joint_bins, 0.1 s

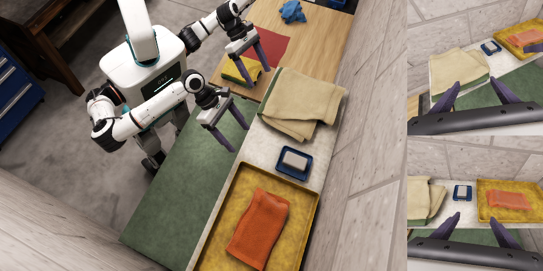R joints 122 16 -83 87 -97 84 -119, 558 9 505, 67 16 -72, 23 -97 0, 90. L joints 150 62 -100 123 -83 90 -118, 434 259 509, 71 3 -71, 4 -100 0, 90. Torso joints 393. Base. Camera 753 -332 1298, -32 30 -90, 69 72 -1

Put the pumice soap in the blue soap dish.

130 134 130 136 131 132 131 179 128 128 128 128 128 128 128 180 128 128 128 128
